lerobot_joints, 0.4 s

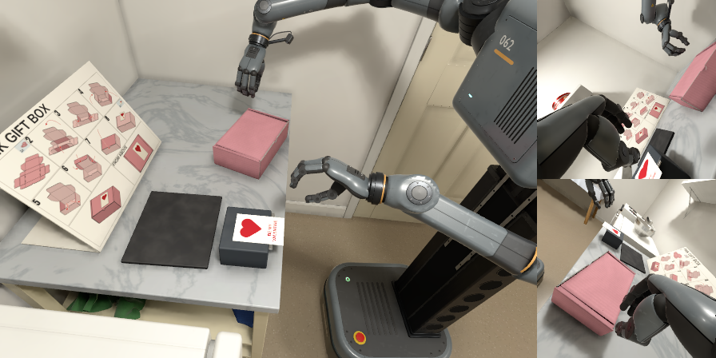R joints 56 78 -67 71 131 -61 -76, 589 -427 145, 2 -1 -100, 41 91 0, 20, tips 17 29 124, 25 64 125, 6 65 125, -14 66 121. L joints -24 13 -41 122 -53 -22 30, 461 30 168, 73 -3 -69, -59 47 -65, 36, tips 17 -21 124, 26 -73 125, 6 -73 125, -15 -73 121. Torso joints 736. Base. Camera 576 476 646, -5 -70 -71, -100 1 6
{"right_j1.pos": 55.6, "right_j2.pos": 77.8, "right_j3.pos": -67.1, "right_j4.pos": 71.0, "right_j5.pos": 131.4, "right_j6.pos": -60.5, "right_j7.pos": -76.4, "right_grip.pos": 20, "right_thumb_x.pos": 16.9, "right_thumb_y.pos": 28.7, "right_thumb_z.pos": 123.7, "right_index_x.pos": 25.1, "right_index_y.pos": 64.5, "right_index_z.pos": 124.7, "right_middle_x.pos": 5.6, "right_middle_y.pos": 65.0, "right_middle_z.pos": 124.6, "right_ring_x.pos": -14.3, "right_ring_y.pos": 65.7, "right_ring_z.pos": 120.8, "left_j1.pos": -23.9, "left_j2.pos": 12.7, "left_j3.pos": -41.0, "left_j4.pos": 121.9, "left_j5.pos": -53.2, "left_j6.pos": -21.9, "left_j7.pos": 29.7, "left_grip.pos": 37, "left_thumb_x.pos": 17.3, "left_thumb_y.pos": -20.5, "left_thumb_z.pos": 123.7, "left_index_x.pos": 25.9, "left_index_y.pos": -72.6, "left_index_z.pos": 124.5, "left_middle_x.pos": 5.6, "left_middle_y.pos": -72.5, "left_middle_z.pos": 124.5, "left_ring_x.pos": -14.9, "left_ring_y.pos": -73.1, "left_ring_z.pos": 120.9, "t1.pos": 735.7, "forward.pos": 0.0, "left.pos": 0.0, "turn_left.pos": 0.0}

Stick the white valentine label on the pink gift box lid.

{"right_j1.pos": 55.7, "right_j2.pos": 77.8, "right_j3.pos": -67.1, "right_j4.pos": 71.0, "right_j5.pos": 131.4, "right_j6.pos": -60.6, "right_j7.pos": -76.3, "right_grip.pos": 21, "right_thumb_x.pos": 16.3, "right_thumb_y.pos": 28.7, "right_thumb_z.pos": 124.0, "right_index_x.pos": 24.9, "right_index_y.pos": 64.7, "right_index_z.pos": 124.8, "right_middle_x.pos": 5.6, "right_middle_y.pos": 64.6, "right_middle_z.pos": 124.6, "right_ring_x.pos": -14.5, "right_ring_y.pos": 65.6, "right_ring_z.pos": 120.8, "left_j1.pos": -34.2, "left_j2.pos": 12.4, "left_j3.pos": -40.2, "left_j4.pos": 127.8, "left_j5.pos": -60.0, "left_j6.pos": -26.5, "left_j7.pos": 45.4, "left_grip.pos": 37, "left_thumb_x.pos": 17.3, "left_thumb_y.pos": -20.3, "left_thumb_z.pos": 123.8, "left_index_x.pos": 26.3, "left_index_y.pos": -72.3, "left_index_z.pos": 124.9, "left_middle_x.pos": 5.6, "left_middle_y.pos": -73.2, "left_middle_z.pos": 125.1, "left_ring_x.pos": -14.7, "left_ring_y.pos": -73.2, "left_ring_z.pos": 120.9, "t1.pos": 734.6, "forward.pos": 0.0, "left.pos": 0.0, "turn_left.pos": 0.0}
